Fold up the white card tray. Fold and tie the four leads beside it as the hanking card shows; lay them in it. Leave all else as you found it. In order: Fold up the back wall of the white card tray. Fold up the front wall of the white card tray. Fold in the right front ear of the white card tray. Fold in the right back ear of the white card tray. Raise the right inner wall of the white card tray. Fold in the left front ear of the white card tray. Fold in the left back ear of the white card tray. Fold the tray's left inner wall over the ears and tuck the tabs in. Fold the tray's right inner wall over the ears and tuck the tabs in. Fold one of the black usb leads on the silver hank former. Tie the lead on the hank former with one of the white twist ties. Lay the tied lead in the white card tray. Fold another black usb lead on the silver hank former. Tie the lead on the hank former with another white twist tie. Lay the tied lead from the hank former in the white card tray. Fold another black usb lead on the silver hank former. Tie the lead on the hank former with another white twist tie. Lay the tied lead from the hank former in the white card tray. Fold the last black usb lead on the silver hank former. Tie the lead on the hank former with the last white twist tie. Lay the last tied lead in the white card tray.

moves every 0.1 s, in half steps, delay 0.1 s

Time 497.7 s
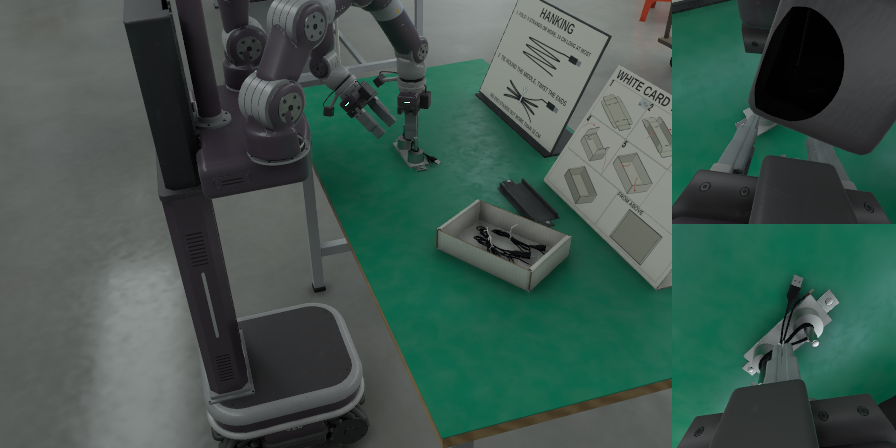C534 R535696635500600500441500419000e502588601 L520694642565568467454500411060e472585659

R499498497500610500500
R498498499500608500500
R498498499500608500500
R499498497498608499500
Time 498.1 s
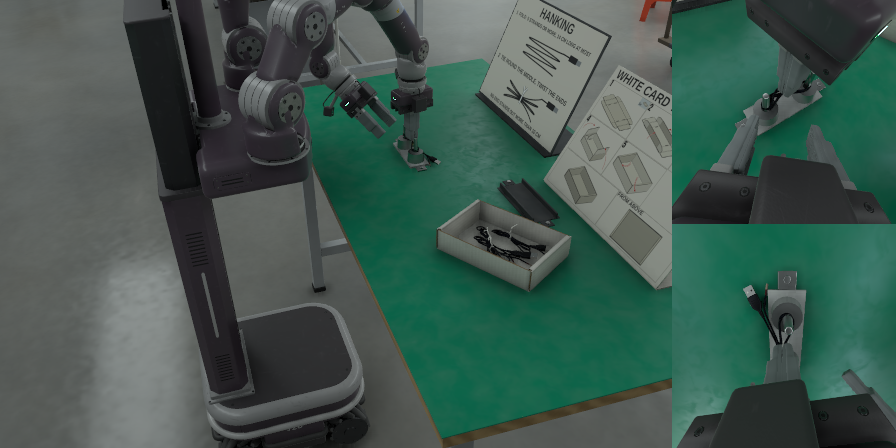C534 R535696635500600500403500475000e502588601 L520694642565568467454500411060e472585659

R499498497498600499500
R499500497500564500500
R498500499500526500500
R499498497
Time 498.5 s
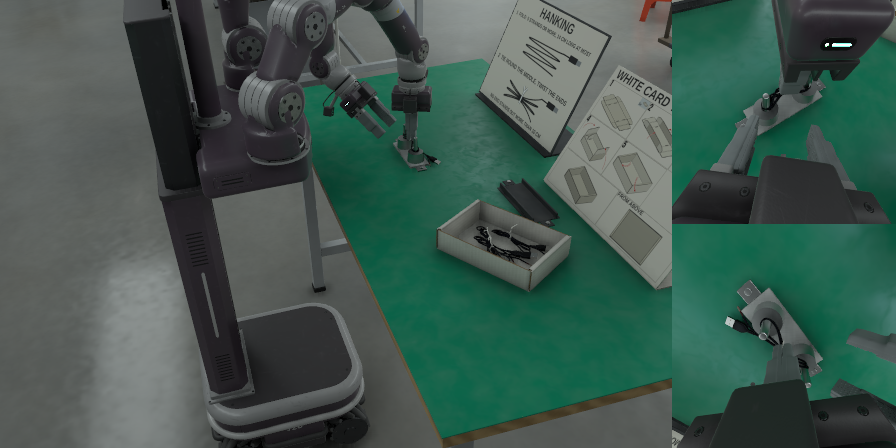C534 R535696635499600500403499523000e503588601 L520694642565568467454500411060e472585659

hold
hold
hold
R498498499501500498517
hold
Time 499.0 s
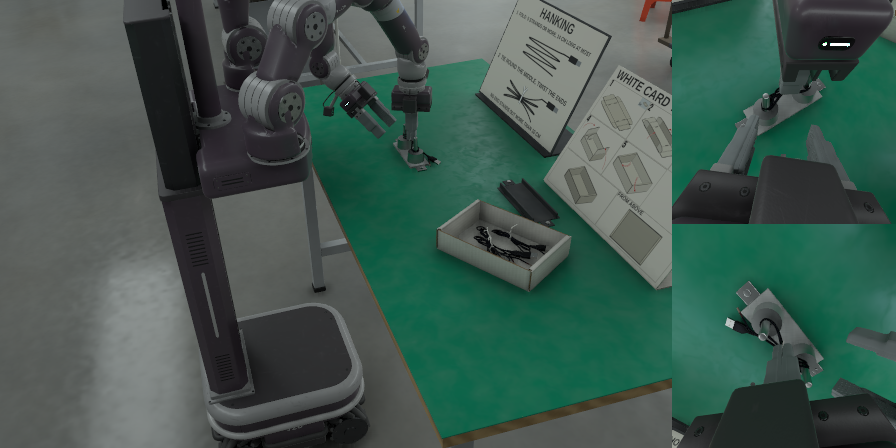C534 R535696635500600500403500523000e502588601 L520694642565568467454500411060e472585659

hold
hold
R499498497500500500517
hold
